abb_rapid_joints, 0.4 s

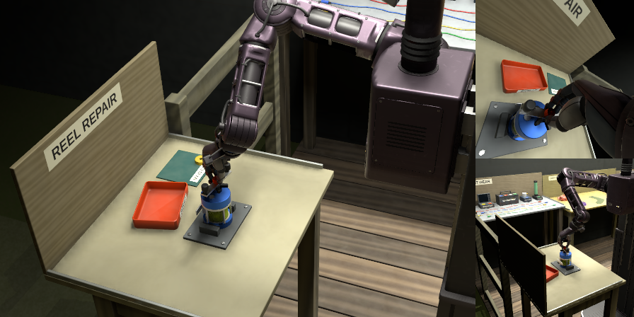R joints 106 3 -134 106 67 -72 144, 473 -11 132, -1 -1 -100, 83 -56 0, 10, tips 12 28 104, 20 51 105, 5 51 104, -8 34 50, -18 33 45. Torso joints 754. Base. Camera -99 1067 1075, 35 -73 -59, -92 -39 -6
MoveAbsJ [106.4,2.5,-134.0,106.4,67.5,-72.3,144.0], vmax, fine, tool0;
g_MoveTo 10.3;
Set_thumb [11.9,28.0,104.4];
Set_index [20.3,51.0,105.3];
Set_middle [4.6,50.9,104.2];
Set_ring [-8.4,33.5,50.4];
Set_little [-17.8,33.4,45.2];
Set_torso [754.0];
Set_base [0.0,0.0,0.0];

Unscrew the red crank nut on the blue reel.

MoveAbsJ [100.5,24.7,-127.9,116.0,38.0,-51.7,97.8], vmax, fine, tool0;
g_MoveTo 0.0;
Set_thumb [13.2,39.3,100.9];
Set_index [19.3,46.6,103.5];
Set_middle [5.0,48.8,103.4];
Set_ring [-8.4,34.0,48.3];
Set_little [-18.0,34.3,43.4];
Set_base [0.2,0.0,0.0];
